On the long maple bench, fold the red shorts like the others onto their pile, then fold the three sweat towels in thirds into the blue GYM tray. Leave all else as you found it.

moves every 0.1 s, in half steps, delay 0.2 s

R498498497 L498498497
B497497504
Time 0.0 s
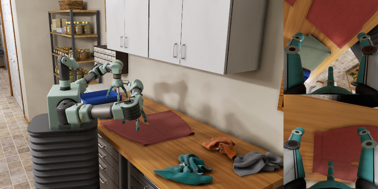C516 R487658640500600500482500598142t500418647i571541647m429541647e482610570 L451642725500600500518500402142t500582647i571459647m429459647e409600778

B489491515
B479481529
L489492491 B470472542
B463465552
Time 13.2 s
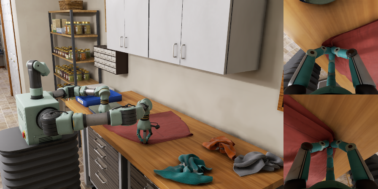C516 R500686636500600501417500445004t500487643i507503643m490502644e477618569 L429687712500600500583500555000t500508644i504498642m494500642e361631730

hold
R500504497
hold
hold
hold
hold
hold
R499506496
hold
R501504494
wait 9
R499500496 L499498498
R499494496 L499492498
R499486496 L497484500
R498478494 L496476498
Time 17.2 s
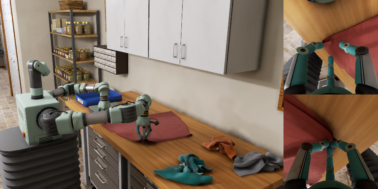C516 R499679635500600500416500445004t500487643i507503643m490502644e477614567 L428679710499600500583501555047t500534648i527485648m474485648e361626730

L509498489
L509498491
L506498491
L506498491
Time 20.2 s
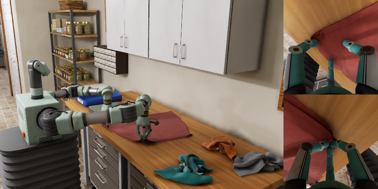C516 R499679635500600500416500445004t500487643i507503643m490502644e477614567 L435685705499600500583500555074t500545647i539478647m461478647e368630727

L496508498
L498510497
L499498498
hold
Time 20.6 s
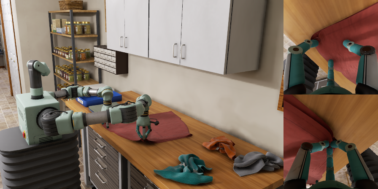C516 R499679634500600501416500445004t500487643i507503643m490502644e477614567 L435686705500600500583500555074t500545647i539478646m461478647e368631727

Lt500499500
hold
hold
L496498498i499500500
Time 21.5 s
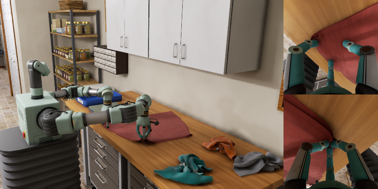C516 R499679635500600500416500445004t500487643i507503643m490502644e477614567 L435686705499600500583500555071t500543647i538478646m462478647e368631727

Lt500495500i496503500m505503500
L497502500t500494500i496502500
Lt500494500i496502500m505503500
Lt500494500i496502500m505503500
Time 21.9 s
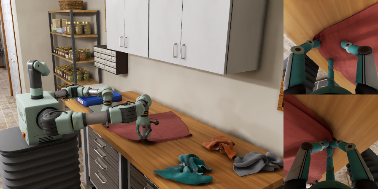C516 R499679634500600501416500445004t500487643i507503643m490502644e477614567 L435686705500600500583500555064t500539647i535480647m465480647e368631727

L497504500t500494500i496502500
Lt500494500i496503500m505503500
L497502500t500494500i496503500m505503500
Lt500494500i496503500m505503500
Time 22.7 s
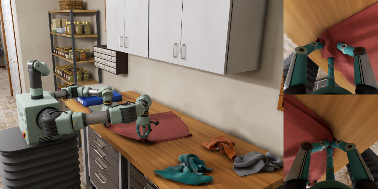C516 R499679634500600501416500445004t500487643i507503643m490502644e477614567 L435686705500600500583500555044t500527647i527485647m471484647e368631727

L496502498t500495500i496502500m505502500
Lt500495500i496502500
Lt500495500i496502500m505502500
Lt500494500i496502500m505502500
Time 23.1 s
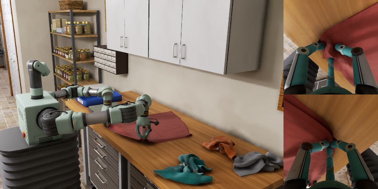C516 R499679634500600501416500445004t500487643i507503643m490502644e477614567 L435686705500600500583500555036t500522647i523487646m474486647e368631727

Lt500494499i496503500m506503499
Lt500494499i496503500
L496504501t500494499i496503500m506503499
Lt500494500i496503500
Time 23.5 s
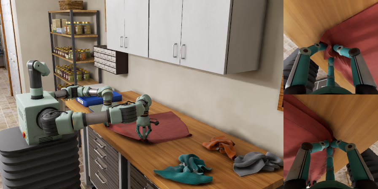C516 R499679634500600501416500445004t500487643i507503643m490502644e477614567 L435686705500600500583500555027t500517647i519489647m477487647e368631727

Li496503500m505502500
Lt500494500i495503500m505502500
Lt500499499m506502499
Lt500500499i495503499m506503499
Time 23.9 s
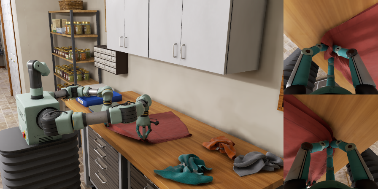C516 R499679634500600501416500445004t500487643i507503643m490502644e477614567 L435686705500600500583500555020t500512648i516491647m480489647e368631727

L496504498i494504499m507503499
L497502500m502500499
L497502500i495503499
Lt500494497i493504496m509504496
Lt500483491i480512486m523512487
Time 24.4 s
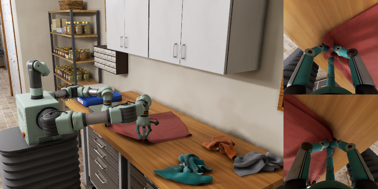C516 R499679634500600501416500445004t500487643i507503643m490502644e477614567 L435686705500600500583500555016t500513647i512493648m481491648e368631727

Lt500474484i470518475m534518477
Lt500473482i468519472m534517474
Lt500475483m531514476
L494502499
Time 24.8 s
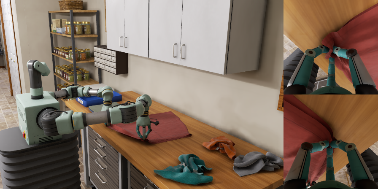C516 R499679635500600501416500445004t500487643i507503643m490502644e477614567 L435686705500600500583500555007t500509645i509493646m487496644e368631727

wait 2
L497502500
hold
L497504500
hold
L496502501
hold
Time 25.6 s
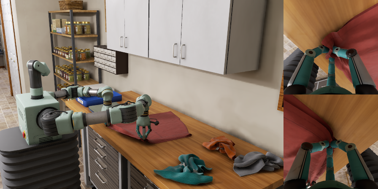C516 R499679634500600501416500445004t500487643i507503643m490502644e477614567 L435686705500600500584500555006t500509645i508493645m487496644e368631727

hold
hold
hold
hold
hold
hold
hold
hold
L497504500
hold
L496502501
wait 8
R497496500 L495492496
R494492499 L494482492
R492490499 L492470486
R488486496 L489462481
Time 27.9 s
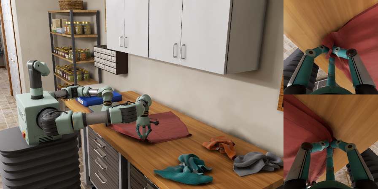C516 R499679634500600501416500445004t500487643i507503643m490502644e477614567 L435686705500600500584500555006t500509645i508493645m487496644e368631727

R483484490 L481460477m530514477
R476484483 L473466472
R469484473 L467472470
R464486469 L462478466
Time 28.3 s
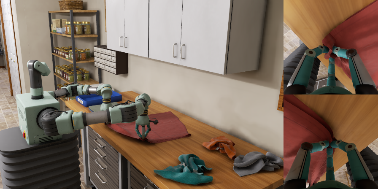C516 R498678634500600501416500445004t500487643i507503643m490502644e477613566 L433680702500600500584500555006t500509645i508493645m487496644e368627727

R463488465 L459482465
R462490466 L456488465
R462492466 L456492465
R463496467 L457496466
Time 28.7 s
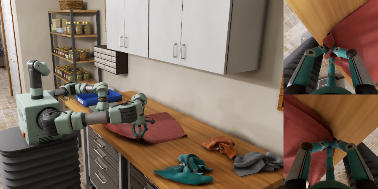C516 R492675629500600501416501445004t500487643i507503643m490502644e478611559 L427676696500600500584500555006t500509645i508493645m487496644e365626729

R464498469 L460498467
R465498471 L460498467
R464496469 L460498467
R462496470 L458498468
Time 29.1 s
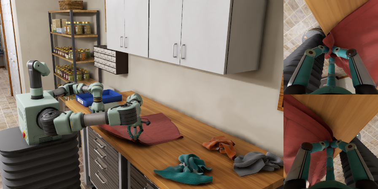C516 R485675623500600501416501445004t500487643i507503643m490502644e478611552 L419676690500600500583500555006t500509645i508493645m487496644e362626730

R461498469 L458498468
R459498470 L458496468
R461498469 L457496466
R459498470 L457498466
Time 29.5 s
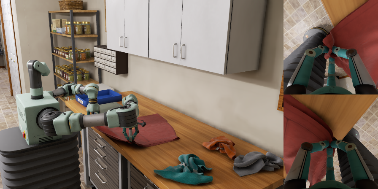C516 R479675617500600501416501445004t500487643i507503643m490502644e477611546 L412676684500600500583500555006t500509645i508493645m487496644e361628730

R459498470 L457498466
R459496470 L458498468
R459496470 L457498466
R459496470 L458498468
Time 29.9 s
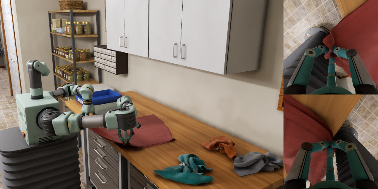C516 R471675612500600501416500445004t500487643i507503643m490502644e477612541 L405676678500600500583500555006t500509645i508493645m487496644e360629730

R466498475 L463498472
R474498479 L472498481e505514497
R483498490 L482498488
hold
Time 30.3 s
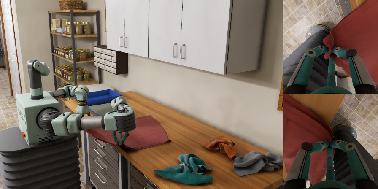C516 R464675606500600501416501445004t500487643i507503643m490502644e476612537 L397676672500600500583500555006t500509645i508493645m487496644e361630730

hold
hold
hold
hold
R499494498 L503486500
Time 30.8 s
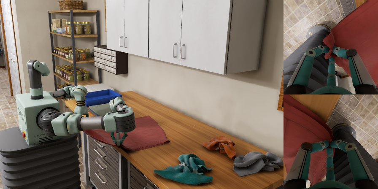C516 R463675605500600501416500445004t500487643i507503643m490502644e476612536 L395676670499600500583501555006t500509645i508493645m487496644e362632730

R500490500 L508472504
R503484500 L515456507
R504480502 L518448512
R505478504 L522442514
R505478504 L525442514
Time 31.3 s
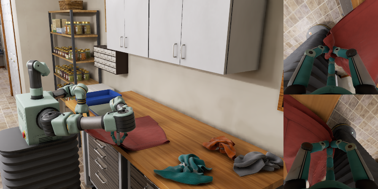C516 R463674605500600500416500445004t500487643i507503643m490502644e476612536 L397672671499600500584501555006t500509645i508493645m487496644e363629730

R507478503 L527442515
R507478503 L529444517
R508478504 L529446517
R508478504 L530446518
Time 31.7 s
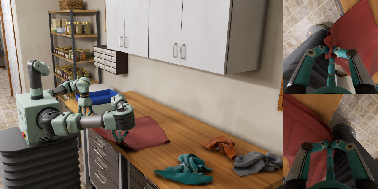C516 R465670606500600500416500445004t500487643i507503643m490502644e476610536 L402661674499600500583501555006t500509645i508493645m487496644e363620729

R508478504 L531446520
R509476506 L532446522
R511476505 L535450522
R512478506 L538454523
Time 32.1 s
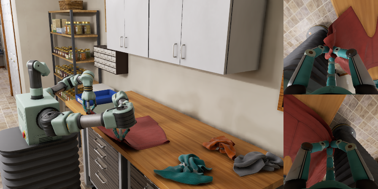C516 R466667607500600501416500445004t500487643i507503643m490502644e475607537 L407653677499600500583501555006t500509645i508493645m487496644e364612728

R513478505 L539458524
R513478505 L539460524
R515478507 L542462525
R513480508 L544466528
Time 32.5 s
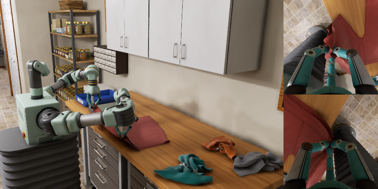C516 R469663608500600501416500445004t500487643i507503643m490502644e475605538 L416643682499600500583501555006t500509645i508493645m487496644e365604726

R516480509 L547468528
R516480509 L547470528
R515482507 L539476524
R509486506 L528484519
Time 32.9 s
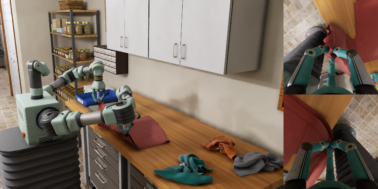C516 R472659610500600501417500445004t500487643i507503643m490502644e475603539 L424637688499600500584501555006t500509645i508493645m487496644e368598723

R504492502 L515490511
hold
hold
hold
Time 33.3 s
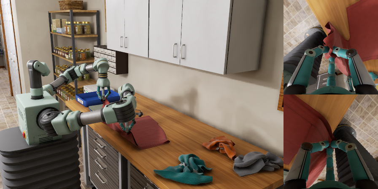C516 R475657612500600501416500445004t500487643i507503643m490502644e475601541 L431634692499600500583501555006t500509645i508493645m487496644e370595721

hold
hold
B505500500
B514500500
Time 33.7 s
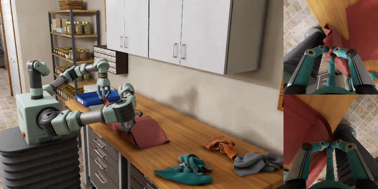C516 R475657611500600501416500445004t500487643i507503643m490502644e475601541 L431634692499600500583501555006t500509645i508493645m487496644e370595721

B523500500
B532500500
B539500501
B544500501
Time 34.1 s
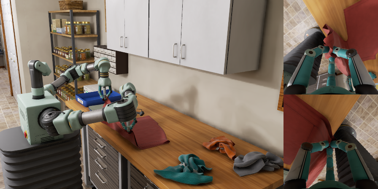C516 R478656614500600501416501445004t500487643i507503643m490502644e479602544 L434633694500600500583500555006t500509645i508493645m487496644e375595723

B546500501
B546500500
B545500500
B541500501
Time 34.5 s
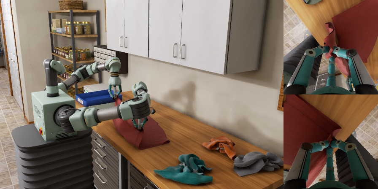C516 R493657624500600500417500445004t500487643i507503643m490502644e495602554 L449634704499600500583501555006t500509645i508493645m487496644e390595734

B536500501
B528500500
B520500500
B510500500
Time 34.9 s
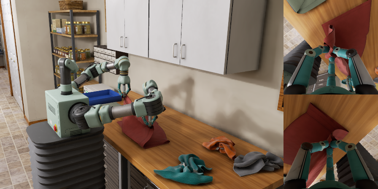C516 R510657635500600500417500445004t500487643i507503643m490502644e510601564 L466634715499600500583501555006t500509645i508493645m487496644e404595744

hold
hold
hold
hold
